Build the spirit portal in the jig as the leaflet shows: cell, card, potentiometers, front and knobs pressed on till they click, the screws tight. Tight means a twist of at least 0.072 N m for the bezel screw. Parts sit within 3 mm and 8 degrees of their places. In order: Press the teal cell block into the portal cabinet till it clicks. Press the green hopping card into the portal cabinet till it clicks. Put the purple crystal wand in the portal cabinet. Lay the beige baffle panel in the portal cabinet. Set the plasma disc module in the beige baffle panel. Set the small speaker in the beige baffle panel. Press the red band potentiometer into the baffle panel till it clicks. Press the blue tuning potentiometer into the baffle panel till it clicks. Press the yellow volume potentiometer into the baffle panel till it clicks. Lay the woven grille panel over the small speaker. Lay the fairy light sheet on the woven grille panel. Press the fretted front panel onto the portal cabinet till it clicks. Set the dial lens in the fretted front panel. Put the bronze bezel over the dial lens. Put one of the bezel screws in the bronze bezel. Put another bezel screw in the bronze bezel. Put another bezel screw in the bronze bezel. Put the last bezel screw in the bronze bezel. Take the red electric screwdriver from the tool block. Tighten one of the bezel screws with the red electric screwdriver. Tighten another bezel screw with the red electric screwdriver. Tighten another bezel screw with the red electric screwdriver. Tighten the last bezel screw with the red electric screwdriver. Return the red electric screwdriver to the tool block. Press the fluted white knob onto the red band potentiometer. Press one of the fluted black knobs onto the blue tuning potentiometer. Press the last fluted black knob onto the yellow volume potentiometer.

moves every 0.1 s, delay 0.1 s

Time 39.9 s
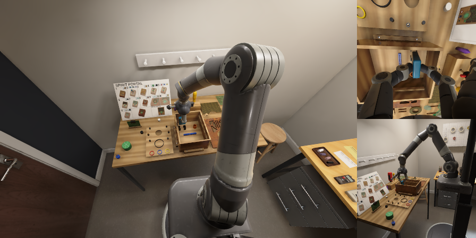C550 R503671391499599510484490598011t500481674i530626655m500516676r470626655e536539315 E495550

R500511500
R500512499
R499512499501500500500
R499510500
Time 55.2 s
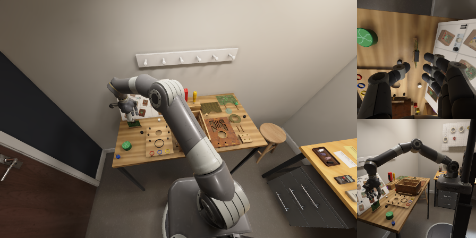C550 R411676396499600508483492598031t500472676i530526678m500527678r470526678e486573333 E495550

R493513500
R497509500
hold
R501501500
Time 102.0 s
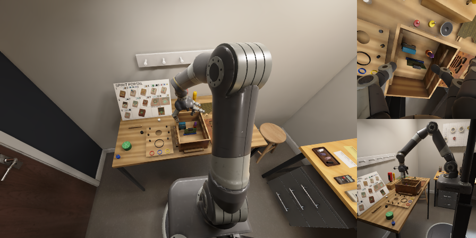C550 R507664388514599504592485537084t500438676i530625657m500545676r470622660e527537311 E495550

R482500493498519500500t500510500m500488487
R482501493498520500500t500510500m500491492
R482502494499520500500t500512493m500497497
R482503493499519500500t500512488m500497499
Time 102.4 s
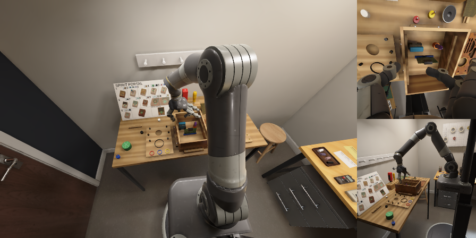C550 R499665385515599497599485508059t500449676i530625657m500532661r470622660e522539312 E495550

R482503493498519500500t500512485
R482504493498519500500t500512487e493506507
R482505494499520500500t500508496i500499501m500495498e494506507
R482506494499520500500t500508501i500494505m500483493r500499500
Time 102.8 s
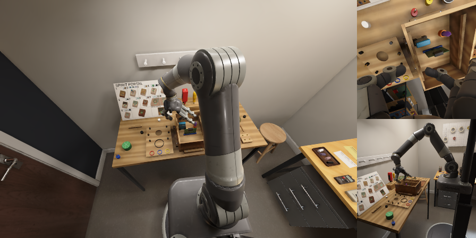C550 R491666382514599491596484479041t500465660i530625657m500530660r470622660e518541315 E495550

R482506493499519500500t500496502i500500499m500501500r500503497
R482508493499519501500t500498498i500501499m500505502
R483509493498520501500t500500497
R483509494498520501500
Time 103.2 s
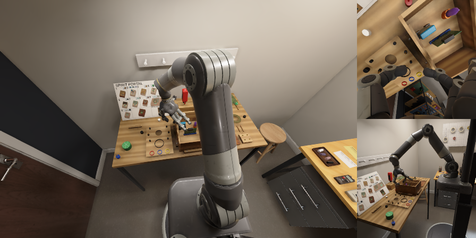C550 R483669379510598486586484451038t500466660i530624657m500527659r470620661e514543317 E495550

R482510494499519501500r500505496
R483512493499519501500
R483512493499520501500
R483513493499520501500
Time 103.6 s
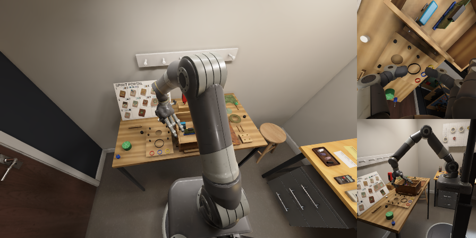C550 R475674375504598481567483428038t500468658i530625657m500529660r470624658e511546319 E495550

R482514493499519501500
R483515493499519501500
R483516493500519502500e488504500
R483517493500519502500e481505497
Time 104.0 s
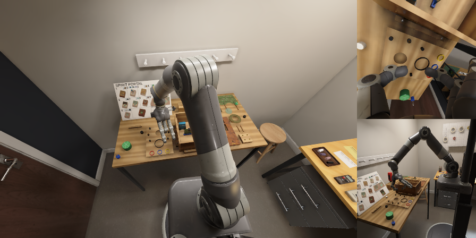C550 R467681372497598479542483411038t500468658i530625657m500530660r470625657e507548321 E495550

R485518494500517501500e479506496
R488519495500514501500e481507498
R493517497500509501500e484507499
R497514498500505501500e489507501
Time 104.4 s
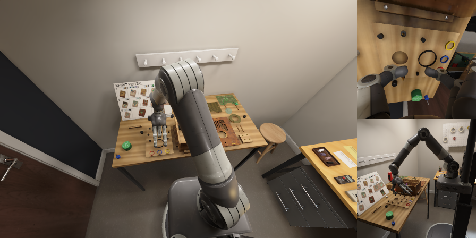C550 R461689370491598480520483404038t500468658i530625657m500530660r470625657e498551320 E495550

R498510499e494505501
hold
hold
hold
